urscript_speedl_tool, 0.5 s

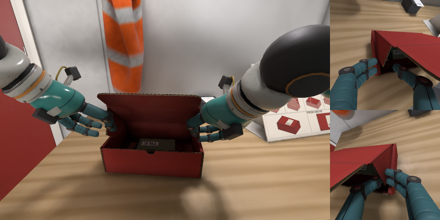R 84 176 308, -26 72 64, 96 25 11, 0, tips 0 -7 146, 12 8 145, -12 10 147. L -152 161 307, 38 76 53, 92 -25 -30, 34, tips 0 26 145, 12 -25 147, -12 -25 146. Base. Camera 290, 0 35 94, 100 0 0

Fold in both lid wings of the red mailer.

speedl(in_tool([0.000, 0.000, 0.000, 0.00, 0.00, 0.00]), a=5) # right
rq_move(255) # right
set_thumb([0.000, 0.000, 0.000]) # right
set_index([0.000, 0.000, 0.000]) # right
set_middle([0.000, 0.000, 0.000]) # right
speedl(in_tool([0.053, -0.083, -0.072, -0.10, -0.49, -0.06]), a=5) # left
rq_move(186) # left
set_thumb([0.000, 0.000, 0.000]) # left
set_index([0.000, 0.000, 0.000]) # left
set_middle([0.000, 0.000, 0.000]) # left
set_base([0.000, 0.000, 0.000])
